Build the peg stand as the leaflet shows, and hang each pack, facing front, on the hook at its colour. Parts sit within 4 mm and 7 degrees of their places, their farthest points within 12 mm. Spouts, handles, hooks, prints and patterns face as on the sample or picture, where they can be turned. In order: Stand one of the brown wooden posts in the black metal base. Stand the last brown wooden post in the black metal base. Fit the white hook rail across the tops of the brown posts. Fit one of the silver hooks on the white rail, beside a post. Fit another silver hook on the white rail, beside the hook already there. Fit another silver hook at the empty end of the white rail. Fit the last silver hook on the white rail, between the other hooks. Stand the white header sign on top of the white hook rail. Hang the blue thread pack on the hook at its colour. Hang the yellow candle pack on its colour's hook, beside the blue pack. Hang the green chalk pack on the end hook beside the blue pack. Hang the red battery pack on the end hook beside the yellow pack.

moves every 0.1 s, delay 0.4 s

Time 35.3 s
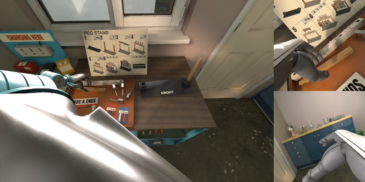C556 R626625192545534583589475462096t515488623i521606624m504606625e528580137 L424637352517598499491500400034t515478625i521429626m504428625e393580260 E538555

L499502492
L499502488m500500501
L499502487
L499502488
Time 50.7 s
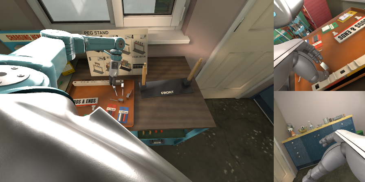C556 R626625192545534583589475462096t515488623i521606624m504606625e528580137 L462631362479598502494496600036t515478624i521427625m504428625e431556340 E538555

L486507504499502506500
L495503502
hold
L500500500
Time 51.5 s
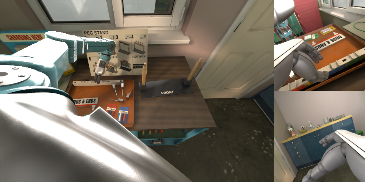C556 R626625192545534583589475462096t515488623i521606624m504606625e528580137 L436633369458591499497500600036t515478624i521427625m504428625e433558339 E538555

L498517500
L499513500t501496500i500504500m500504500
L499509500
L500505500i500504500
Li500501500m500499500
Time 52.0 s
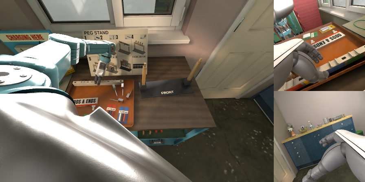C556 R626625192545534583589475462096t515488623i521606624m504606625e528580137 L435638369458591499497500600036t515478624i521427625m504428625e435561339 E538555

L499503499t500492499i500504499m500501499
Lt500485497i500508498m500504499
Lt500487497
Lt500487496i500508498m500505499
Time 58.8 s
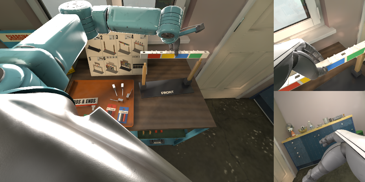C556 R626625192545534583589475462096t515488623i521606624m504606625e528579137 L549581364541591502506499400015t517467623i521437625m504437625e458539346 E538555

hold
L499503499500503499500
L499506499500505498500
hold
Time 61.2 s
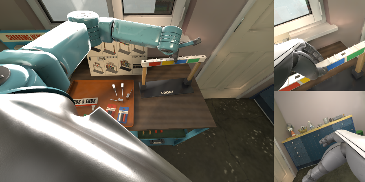C556 R626625192545534583589475462096t515488623i521606624m504606625e528579137 L550591364543590505509501400015t517467623i521437625m504437625e459544345 E538555

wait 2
L500502500
L500501500t500489497i500508497m500504498
Lt500496499i500503499m500502499
Lt500501500i500499500m500499500
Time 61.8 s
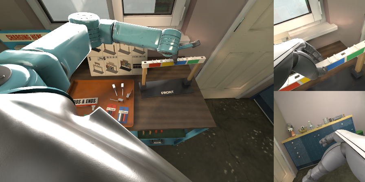C556 R626625192545534583589475462096t515488623i521606624m504606625e528579137 L550592364543590506509502400015t517467623i521437625m504437625e459546345 E538555

Lt500501500i500499500m500499500
Lt500502500i500498500m500498500
Lt500502500i500498500m500497500
Lt500503500i500496500m500496500
Li500497500
Lt499503500
Lt499503501m500499501
Lt499503501i500499501
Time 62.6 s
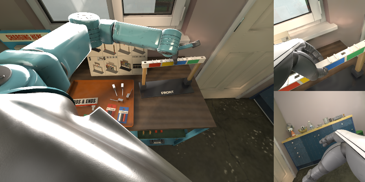C556 R626625192545534583589475462096t515488623i521606624m504606625e528579137 L550593364543590505509501400020t517470624i521435625m504435625e459546345 E538555

hold
Lt499501500m500499500
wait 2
L498495500
L496489501499500500500e495491501
L492484504497503500500
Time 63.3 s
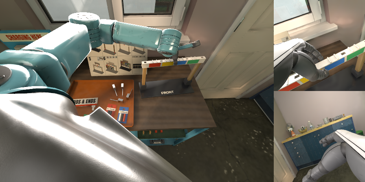C556 R626625192545534583589475462096t515488623i521606624m504606625e528579137 L550592364543590505509501400030t515475624i521431626m504431625e459546345 E538555

L488483509494508500500
L482486515491512500500
L479491518489514500500
L478497519488514500500
L477502519488515500500t500503500i500498500m500498500
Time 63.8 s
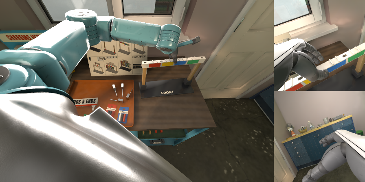C556 R626625192545534583589475462096t515488623i521606624m504606625e528580137 L549590364543590504509500400030t515475624i521431626m504430625e457543345 E538555

L477505518488516499500t500508500i500492500m500492500
L477508516489516499500t500508500
L476511514490516499500
L476514511491517498500
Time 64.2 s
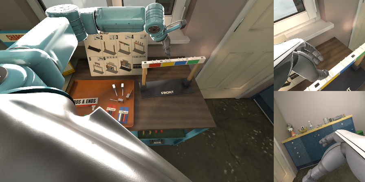C556 R626625192545534583589475462096t515488623i521606624m504606625e528580137 L541585370542589482489485402030t515475624i521431626m504430625e445540345 E538555

L476516509492518496500
L476519506493518496500
L476521502494518496500e497509498
L476521499495518495500
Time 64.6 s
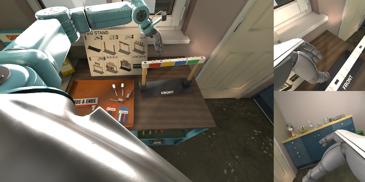C556 R626625192545534583589475462096t515488623i521606624m504606625e528580137 L531588376536584459468470410045t515483624i521423626m504423625e438542344 E538555

L476522497495518494500
L477523495495518493500
L477524492496518493500
L477524489497518493500
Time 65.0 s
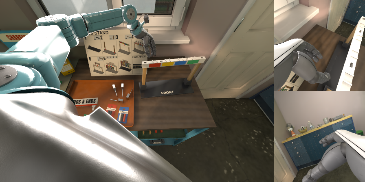C556 R626625192545534583589475462096t515488623i521606624m504606625e528580137 L521595378528577442445463425046t515484624i521423626m504422625e436546343 E538555

L477523486498518493500
L477523484498518493500
L477523481499518492500
L478522478500517492500
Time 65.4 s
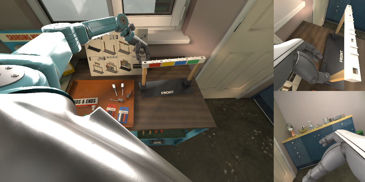C556 R626625192545534583589475462096t515488623i521606624m504606625e528579137 L510604376519570431425465444046t515484624i521423626m504422625e437552342 E538555

L477520475501517491500
L477518473502517491500
L478516470503516491500
L479515468504516490500e477501491
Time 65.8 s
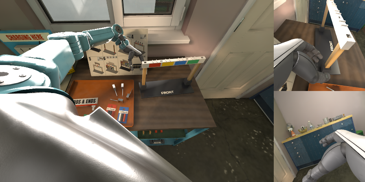C556 R626625192545534583589475462096t515488623i521606624m504606625e528579137 L500614369508567426410473467046t515484624i521423626m504422625e437559340 E538555

L479514467505515489500
L480514466505515489500
L480513466506514488500
L481514466506513488500
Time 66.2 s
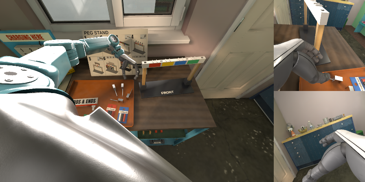C556 R626625192545534583589475462096t515488623i521606624m504606625e528579137 L490621358499568427402486489046t515484624i521423626m504422625e431563337 E538555

L484516471504512490500
L489517477503511492500
L494511487502507495500
hold
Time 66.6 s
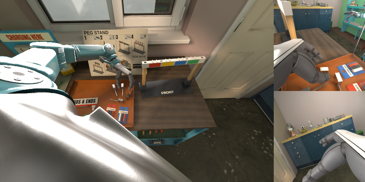C556 R626625192545534583589475462096t515488623i521606624m504606625e528579137 L482627344495574433401503510046t515484624i521423626m504422625e420563332 E538555

hold
hold
L500509498
L500518496
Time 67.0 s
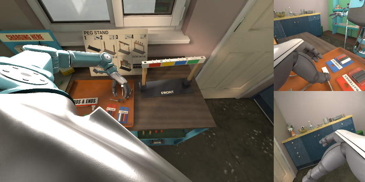C556 R626625192545534583589475462096t515488623i521606624m504606625e528579137 L477634334495579438404514525046t515484624i521423626m504422625e416564329 E538555

L500520496
L500515497500501500500t500497500i500504500m500503500
L500511498i500503500m500501500
L500507499t500492499i500506499m500503499
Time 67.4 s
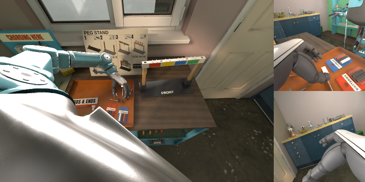C556 R626625192545534583589475462096t515488623i521606624m504606625e528579137 L477635334495579438404514525046t515484624i521423626m504422625e416564329 E538555

L500504499t500499500i500502500m500501500
L499501500t500494499i500505499m500503499
Lt500501500i500499500m500502500
Lt500498500i500502500m500501500
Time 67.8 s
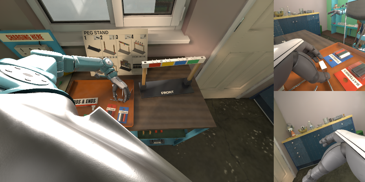C556 R626625192545534583589475462096t515488623i521606624m504606625e528579137 L477641333495578438404514525043t515482624i521425626m504424625e419568329 E538555

Lt500494499i500505499m500502500
Lt500497500i500504500m500504500
Lt500498500i500504500
Lt500503501i500498501m500504501
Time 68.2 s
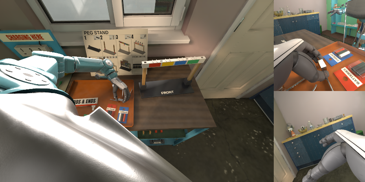C556 R626625192545534583589475462096t515488623i521606624m504606625e528579137 L476642333495578438404514526034t515477624i521430625m504427625e419569329 E538555

Li500498500m500504500
Lm500505500
Lm500505500
Lt500501500m500505500
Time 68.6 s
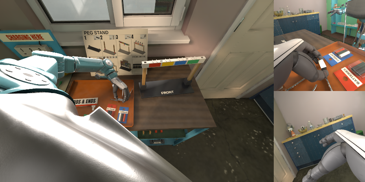C556 R626625192545534583589475462096t515488623i521606624m504606625e528579137 L476642333495578438404514526029t515475624i521432625m504430625e419569329 E538555

Lm500502500
Lt500492499i500504499m500501499
Lt501485497i499508498m500502498
L500499500t501482496i499510498m500504498
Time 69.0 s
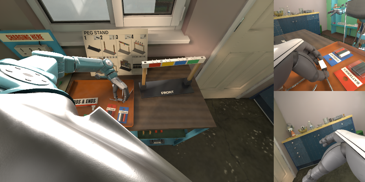C556 R626625192545534583589475462096t515488623i521606624m504606625e528579137 L476642333495578438404514526030t515478624i521430625m504435625e419569329 E538555

L500494500t501485496
L500488500m500507498
L501478500i500508498e491484502
L501473500
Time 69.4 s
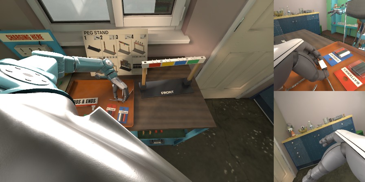C556 R626625192545534583589475462096t515488623i521606624m504606625e528579137 L476642333495578438404514526028t515476624i521432625m504436625e419569329 E538555

L500480500t500486497
hold
hold
hold
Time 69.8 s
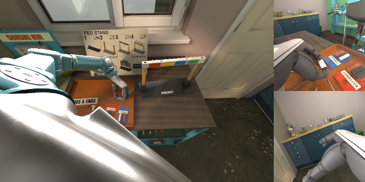C556 R626625192545534583589475462096t515488623i521606624m504606625e528579137 L476637333495579438404514526025t516474624i521433625m504435625e417566329 E538555

hold
L504490507500497502500
L509480517501493504500
L515473528501491507500
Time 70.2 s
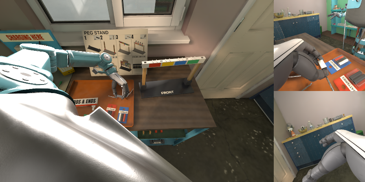C556 R626625192545534583589475462096t515488623i521606624m504606625e528580137 L476632333495579438404514526025t515474624i521433625m504435625e415562329 E538555

L520473535501490509500
L524473540501489509500
L526474541502488510500
L527474540502487510500e525492515
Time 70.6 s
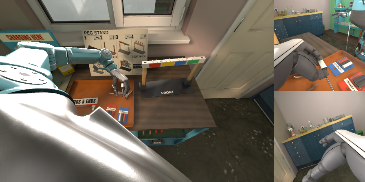C556 R626625192545534583589475462096t515488623i521606624m504606625e528580137 L478629336495579439403511521025t515474624i521433625m504435625e415561330 E538555

L528473539502485510500
L528474535502484509500
L527475530503483508500
L526476525503482507500
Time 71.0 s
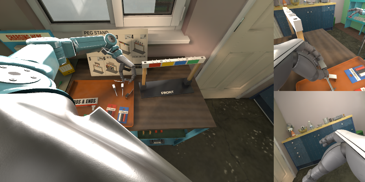C556 R626625192545534583589475462096t515488623i521606624m504606625e528580137 L489616354494579439400496504025t515474624i521433625m504435625e422559335 E538555

L524476520504482506500
L522478514504482505500
L521479510504481505500
L520480507504481505500
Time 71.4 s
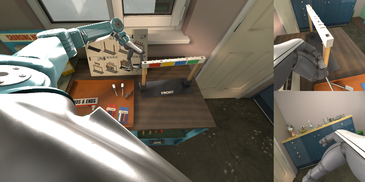C556 R626625192545534583589475462096t515488623i521606624m504606625e528580137 L501605368498580441403483480025t515474624i521433625m504435625e431555340 E538555

L519480504505481504500
L517481502505481503500e495486501
L516482500504481503500
L516483498504481503500
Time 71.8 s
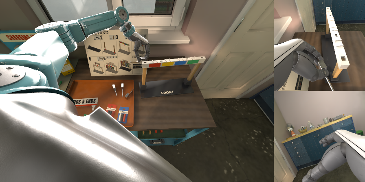C556 R626625192545534583589475462096t515488623i521606624m504606625e528580137 L510596374507584446414477454025t515474624i521433625m504435625e433551341 E538555

L516484497504481502500
L514484496505481501500
L512484494505481500500
L511485492504481499500
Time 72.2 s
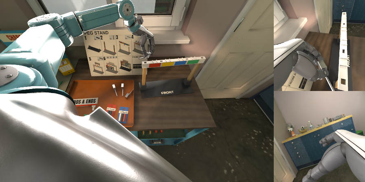C556 R626625192545534583589475462096t515488623i521606624m504606625e528580137 L517590375515587453428477434025t515474624i521433625m504435625e432545342 E538555

L510487491504481498500
L508489489505482497500
L505490488506483495500
L502492488506483493500
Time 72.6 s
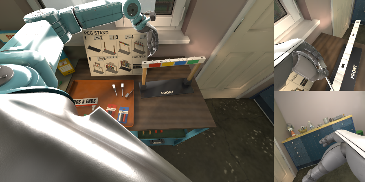C556 R626625192545534583589475462096t515488623i521606624m504606625e528580137 L524582373525591467452482414025t515474624i521433625m504435625e431542342 E538555

L500495487507484492500
L498498487508485491500
L496501486508486490500t499486496
L494505486509487489500e492508496
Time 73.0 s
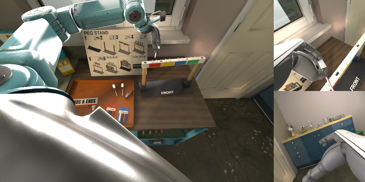C556 R626625192545534583589475462096t515488623i521606624m504606625e528580137 L527578370535591480472490405025t515474624i521433625m504435625e431541342 E538555

L493510487509488489500e493510496
L494513489507490491500e496509498
L495514492505493494500e499511498
L497509496502496497500e500507499
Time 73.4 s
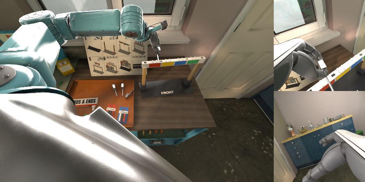C556 R626625192545534583589475462096t515488623i521606624m504606625e528580137 L527577364551586502495505400025t514474624i521434625m504435625e428543341 E538555

L499504499
hold
hold
hold
